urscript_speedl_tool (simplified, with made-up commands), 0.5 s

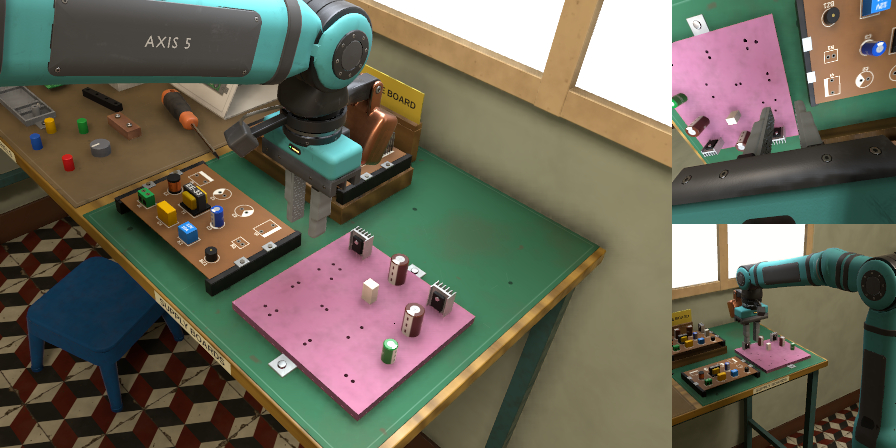R -1 483 596, -1 100 0, -71 -1 71, 27. Camera 561, 4 63 77, 100 -7 0

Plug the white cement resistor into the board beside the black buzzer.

speedl(in_tool([-0.034, -0.143, 0.053, 0.00, 0.00, 0.00]), a=5)
rq_move(192)
